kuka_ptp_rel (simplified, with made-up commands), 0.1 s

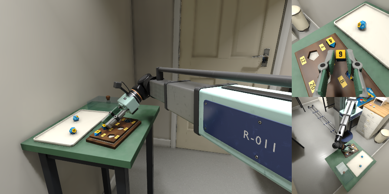R joints 56 84 136 128 56 -100 76, 578 -448 43, 54 65 -53, 77 -64 0, 24. Torso joints 567. Base. Camera 274 89 337, 26 -92 -31, -96 -26 -2

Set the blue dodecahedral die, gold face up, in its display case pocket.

PTP_REL {A1 -0.20, A2 0.65, A3 -2.6, A4 -2.6, A5 -0.92, A6 1.03, A7 2.15}
